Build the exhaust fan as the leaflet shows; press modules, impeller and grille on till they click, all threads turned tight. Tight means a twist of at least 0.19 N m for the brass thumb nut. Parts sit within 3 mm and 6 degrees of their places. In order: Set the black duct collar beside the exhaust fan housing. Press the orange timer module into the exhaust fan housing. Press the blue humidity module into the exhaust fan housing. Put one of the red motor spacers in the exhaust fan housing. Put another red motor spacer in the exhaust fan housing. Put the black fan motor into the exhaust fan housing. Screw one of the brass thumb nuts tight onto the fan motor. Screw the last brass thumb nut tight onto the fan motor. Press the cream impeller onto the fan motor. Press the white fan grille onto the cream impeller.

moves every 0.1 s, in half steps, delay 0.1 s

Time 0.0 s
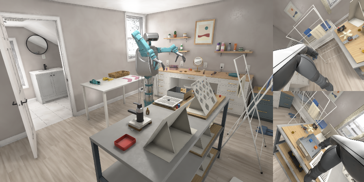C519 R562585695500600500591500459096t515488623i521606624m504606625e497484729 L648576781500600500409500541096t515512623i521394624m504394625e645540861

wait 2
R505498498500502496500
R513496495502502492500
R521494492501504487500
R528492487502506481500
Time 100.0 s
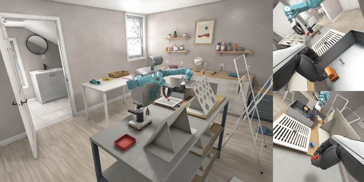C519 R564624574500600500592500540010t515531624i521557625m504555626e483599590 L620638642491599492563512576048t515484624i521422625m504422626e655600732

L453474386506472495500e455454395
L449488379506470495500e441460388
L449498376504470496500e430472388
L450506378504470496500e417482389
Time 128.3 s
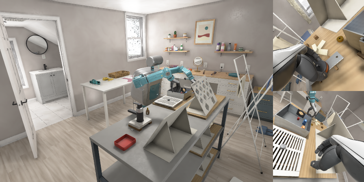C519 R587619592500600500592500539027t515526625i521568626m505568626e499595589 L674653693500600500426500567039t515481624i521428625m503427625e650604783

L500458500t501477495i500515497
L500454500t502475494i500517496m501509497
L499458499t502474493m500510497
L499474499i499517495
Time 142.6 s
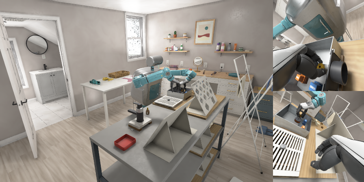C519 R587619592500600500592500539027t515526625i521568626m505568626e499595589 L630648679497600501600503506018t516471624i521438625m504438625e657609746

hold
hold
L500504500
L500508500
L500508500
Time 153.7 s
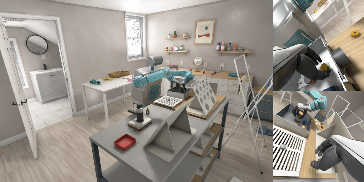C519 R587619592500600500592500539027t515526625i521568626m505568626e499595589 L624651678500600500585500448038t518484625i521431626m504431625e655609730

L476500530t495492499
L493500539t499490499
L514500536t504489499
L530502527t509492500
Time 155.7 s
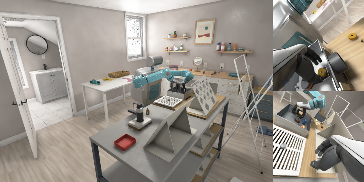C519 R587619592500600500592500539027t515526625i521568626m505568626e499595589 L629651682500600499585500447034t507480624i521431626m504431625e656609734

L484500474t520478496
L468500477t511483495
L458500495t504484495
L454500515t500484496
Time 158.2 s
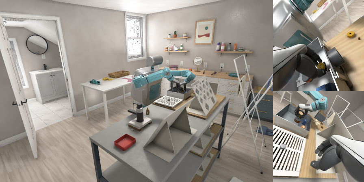C519 R587619592500600500592500539027t515526625i521568626m505568626e499595589 L630651679500600500585500447021t515472625i521434625m504438626e655609732

L500500500500502500500t502482495i500511497m501504498
L500500500500512500500t502480495i499512497m501504498e498484491
L499500499500526500500t502479493i499513496m501506497e495472483
L499500499500548500500t502479493i499514496m500507497e490462471
L499500499500564500500e483450461
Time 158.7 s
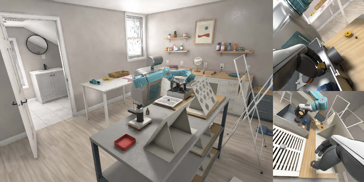C519 R587619592500600500592500539027t515526625i521568626m505568626e499595589 L630651679500600500577500437017t516469624i521436625m504438625e654604728

L499500501500570500500t501477491i499516494m500507497e479442459
L499500501499568499500t501474490i499518494m501508497e479442468
L499500501500554500500t501476491i499515494m501507497e481454477
L499498501500536500500t501474490i499517494m501508497e485466484
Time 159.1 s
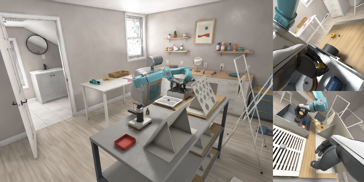C519 R587619592500600500592500539027t515526625i521568626m505568626e499595589 L630651679500600499539499408016t516469624i522437625m504438624e650593721

L500500500500518500500t501476491i498514495m500507498
Lt501473489i498516494m500507497
Lt501475490i498515494
Lt501478492i499514495m501506497
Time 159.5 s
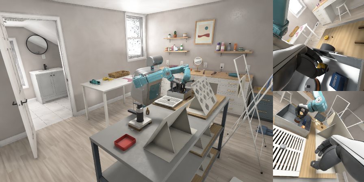C519 R587619592500600500592500539027t515526625i521568626m505568626e499595589 L630651679500600500528500404017t515469624i521437625m504438625e649591720

Lt501480493i499513496m501506498
L499498501t500489497i500507498m501503499
Lt500499500i500501500m499500500
L499498501t500501500i500499500m500499500
Lt500501500i500498500m500498500
L500498500500492500500t500501500i500498500m500498500
L500498500500480500500t500502500i500497500m500497500
L500498500500462500500t500505499i499495500m500495500e505498512
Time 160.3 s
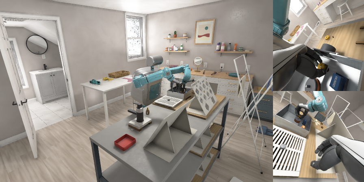C519 R587619592500600500592500539027t515526625i521568626m505568626e499595589 L629650679500600499535500406023t516472625i522434625m503435625e649591721

L500500500500444500500m500495500
L500500500500432500500i500498500
L500500500500428500500t500501500e515504540
L501500501500426500500m501499500
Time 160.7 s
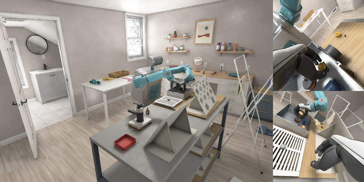C519 R587619592500600500592500539027t515526625i521568626m505568626e499595589 L629650679500600500572500431031t515476624i521430625m503431625e652592727

L500500500500426500500e513496553
L500500500500426503500
L500498500499426501500
L501500501500428500500e509496565
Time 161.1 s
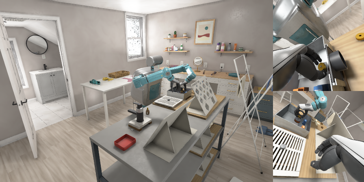C519 R587619592500600500592500539027t515526625i521568626m505568626e499595589 L629650679500600500598500479031t515476624i521430625m504430625e655592739

L501500501500430500500
L500500500500442503500
L500500500499458501500e500494538
L500498500500476500500
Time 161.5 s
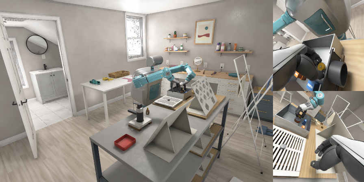C519 R587619592500600500592500539027t515526625i521568626m505568626e499595589 L630650679500600500598500521031t515476624i521430625m505430625e655591750

L500498500500490500500
Lm499500500
hold
hold
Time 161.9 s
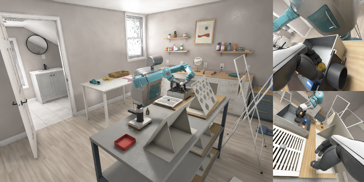C519 R587619592500600500592500539027t515526625i521568626m505568626e499595589 L630650679500600500597500525031t515476624i521430625m504430625e655590751

L499502499t500498500i500503500m499502500
L499504499500498500500t500496500i500505500m500504500
Lm500504500
Lt499496500i500505500m500504500
L500502500t499497500i500505500m500504500
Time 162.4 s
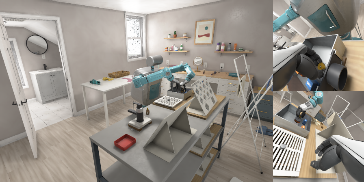C519 R587619592500600500592500539027t515526625i521568626m505568626e499595589 L629651679500600500597500526023t515472624i522435625m504435625e655591751

Lt500497500i499500500m500504500
Lt500501500m500504500
L500500500500502500500t500496499i499505499m500501500
L500500500500512500500t501485496i500513496m500504498
L501502501500526500500t502478493i500517495m500506497
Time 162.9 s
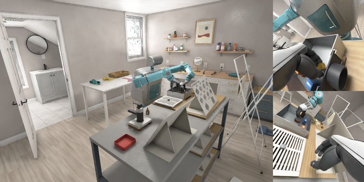C519 R587619592500600500592500539027t515526625i521568626m505568626e499595589 L629651679500600500597500522019t515471624i521437626m504437625e655591750

L501502501500544500500
L501500501500562500500m500507497e497500446
L501500501500570500500t502479492i498516494
L501500501501572499500t503477492i498516494m501508497
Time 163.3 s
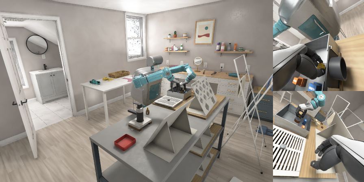C519 R587619592500600500592500539027t515526625i521568626m505568626e499595589 L630651679499600499598501482016t515469624i522438625m503438625e655592740

L500500503500570497500e490500444
L501500501499564499500
L501500501500548500500t503475491i499517494
L501500501501532499500t503472489i499519493m501509496
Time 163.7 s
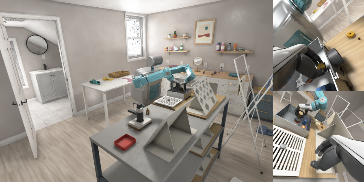C519 R586619592500600500592500539027t515526625i521568626m505568626e499595589 L630651679499600499581500441017t515470624i521439625m504438625e653592730

L501500501501516499500t503474490i499518493
Lt504473489
Lt505471488i498519492m500510496
hold
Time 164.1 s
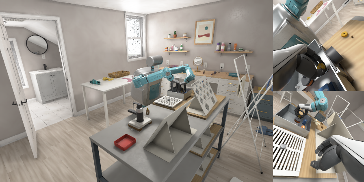C519 R587619592500600500592500539027t515526625i521568626m505568626e499595589 L630651679500600500576500435016t514469624i522439625m503438625e652592729

L500500503
L500500503500506500500
L500500503500518500500e495490491
L501500501500532500500
L501500501499548499500
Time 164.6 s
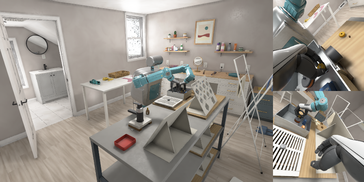C519 R587619592500600500592500539027t515526625i521568626m505568626e499595589 L630651679500600500567500426016t514469624i522439625m503438625e651591726

L501500501499552499500
L501500501500540500500
L501500501500524500500
hold
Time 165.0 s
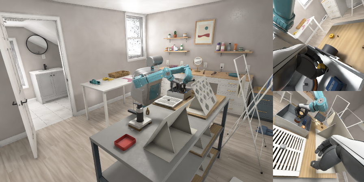C519 R587619592500600500592500539027t515526625i521568626m505568626e499595589 L630651679499600500543500410016t514469624i522439625m503439625e650592722

hold
L499500501t504478492i499514495m501507497
L497498500t501492498i499505498m500502499
L497498500t500501500i500499500m500499500
L497498500500496500500i500499500m500498500
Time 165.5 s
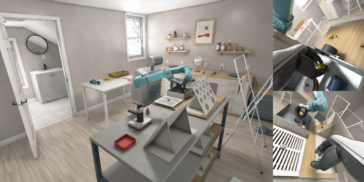C519 R587619592500600500592500539027t515526625i521568626m505568626e499595589 L630651679500600500542500409017t515470624i522438625m503438625e650592722

L497498500500484500500t500501500i500499500m500498500e501494507
L499498499500468500500t500501500i500498500m500497500
L500498500500448500500t500505500i500494500m500494500
L500500500500430500500i499493499e514500542
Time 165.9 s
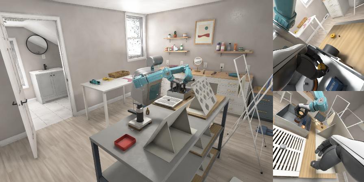C519 R587619592500600500592500539027t515526625i521568626m505568626e499595589 L629650679500600500556500417023t514473624i522435626m503435625e651592725

L500500500500422500500
L500500500500420500500t501501500i499498500m501498500e515496557
L500500500499420501500
L501500501499420501500
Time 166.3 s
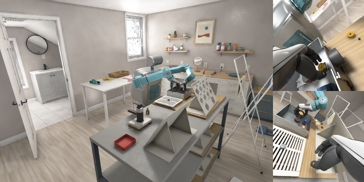C519 R587619592500600500592500539027t515526625i521568626m505568626e499595589 L629650679501600500592499460032t515477624i521430625m504431625e654591736

L501500501500422503500e508496568
L500500500500428503500
L500498500500444500500
L500500500500462500500
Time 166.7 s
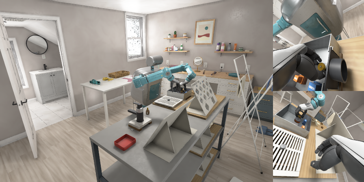C519 R586619592500600500592500539027t515526625i521568626m505568626e499595589 L629650679500600500599500513032t515477624i521430625m504430625e655591749

L500500500500480500500
L500500500m500500501
hold
hold
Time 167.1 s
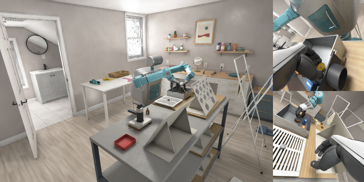C519 R587619592500600500592500539027t515526625i521568626m505568626e499595589 L629650679500600500597500525032t515477624i521430625m505430626e655591751

L501502499t500495500i500505500m499505500
L501504499m499506500
Li500505500
Lt500496500i500505500m500506500
Lt500496500i500503500m500506500
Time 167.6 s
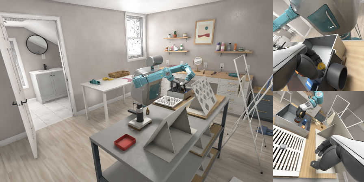C519 R587619592500600500592500539027t515526625i521568626m505568626e499595589 L629651679500600500597500525022t515472624i521435626m504436626e655591751

Lt500501500i500500499m500503500
Lt501490497i500507498m501503498
L500502500500502500500t502479493i499514495m501507496
L500502500500512500500t502478492i499515495
L500500500500526500500t501479493m500508497
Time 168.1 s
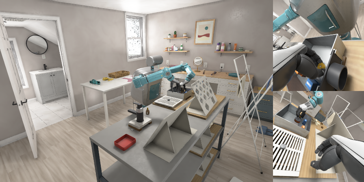C519 R587619592500600500592500539027t515526625i521568626m505568626e499595589 L629651679500600500598500522017t516470624i521437625m504438625e655591750

L500500500500544500500t501479493e499500460
L500500500500560500500t501479493i500514496
L500500500500570500500t501477492i500515495m501508496e493498436
L500500500500572500500t501475491i499516494m501509496
